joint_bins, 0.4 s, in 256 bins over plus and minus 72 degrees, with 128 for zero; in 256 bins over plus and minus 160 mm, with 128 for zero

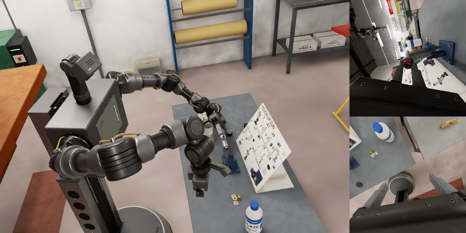R joints 125 27 -121 94 -75 30 152, 553 -258 1075, 0 0 -100, 0 -100 0, 110. L joints 52 52 -90 71 17 57 132, 582 271 879, 27 -96 0, 42 12 -90, 21. Torso joints 715. Base. Camera 681 -961 1967, -21 77 -61, 98 17 -12

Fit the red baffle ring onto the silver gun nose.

128 128 128 128 128 128 128 255 128 128 128 128 128 128 128 82 128 128 128 128
